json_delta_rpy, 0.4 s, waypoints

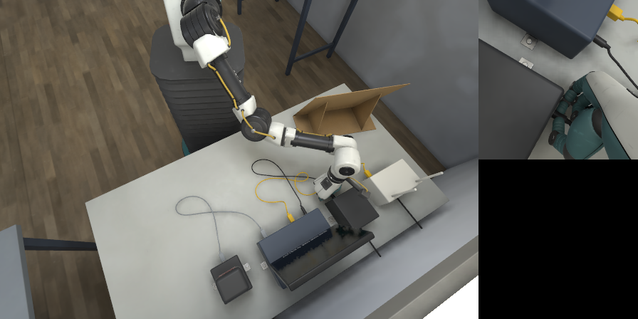R 466 -610 832, 53 4 -85, -78 -38 -50, 0, tips 17 38 105, 18 57 108, 7 45 63, -11 43 56, -22 41 51. Base. Camera 81 -795 1682, 4 38 -92, 100 -7 1

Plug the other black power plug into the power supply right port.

{"arm": {"position": {"x": -0.6, "y": 2.5, "z": 2.2}, "rotation": {"roll": -0.1, "pitch": 0.0, "yaw": 0.3}, "grip": 0.01, "thumb": {"thumb_x": 5.2, "thumb_y": 25.5, "thumb_z": -20.0}, "index": {"index_x": 7.1, "index_y": -26.4, "index_z": -22.2}, "middle": {"middle_x": 0.0, "middle_y": 0.2, "middle_z": 0.3}, "ring": {"ring_x": -0.2, "ring_y": 0.3, "ring_z": -0.4}, "little": {"little_x": 0.4, "little_y": 0.0, "little_z": 0.0}}, "base": {"forward": 0.2, "left": -0.3, "turn_left": 0.0}}
